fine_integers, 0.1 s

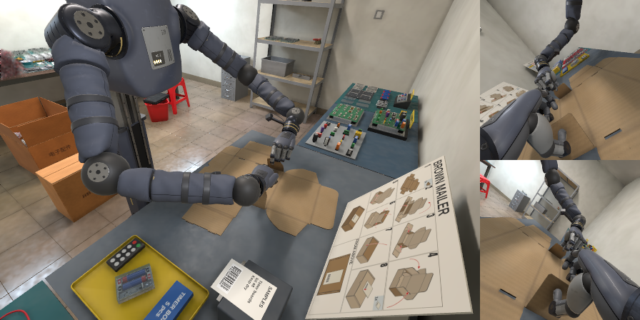R 521 -95 51, 3 41 -91, 8 91 41, 26, tips 16 19 106, 16 77 107, 6 44 74, -10 40 66, -21 39 60. L 534 44 51, -3 -42 -91, 8 90 -42, 26, tips 15 -20 105, 16 -77 107, 6 -44 74, -10 -40 67, -21 -39 60. Base. Camera 630 -656 557, -26 77 -58, 94 35 5
52102,-9547,5126,1338,30511,6620,2590,1587,1944,10557,1613,7694,10748,622,4374,7443,-1002,4037,6630,-2148,3939,5976,53371,4424,5094,-1265,-30490,6713,2551,1510,-1968,10546,1605,-7673,10746,622,-4366,7398,-984,-3990,6650,-2134,-3922,5963,0,0,0

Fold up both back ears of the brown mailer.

52030,-8043,4420,1287,29823,9012,2908,1600,1600,10593,1611,7695,10742,624,4375,7452,-1004,4040,6631,-2125,3938,5987,53046,2939,4432,-1266,-29844,9018,2848,1504,-1676,10584,1592,-7669,10731,623,-4387,7442,-986,-3992,6653,-2116,-3922,5973,13,0,4
